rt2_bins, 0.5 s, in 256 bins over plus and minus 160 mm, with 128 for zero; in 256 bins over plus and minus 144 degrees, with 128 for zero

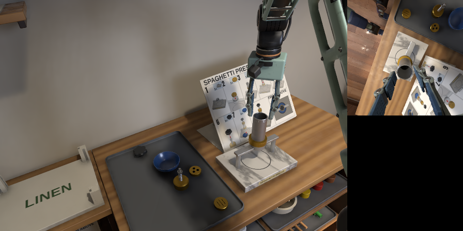R 475 -220 238, 1 -1 -100, 79 61 0, 50. Base. Camera 1 288 679, 76 -33 -55, -46 -88 -10

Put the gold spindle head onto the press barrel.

0 131 144 153 128 128 152 163 128 128 128
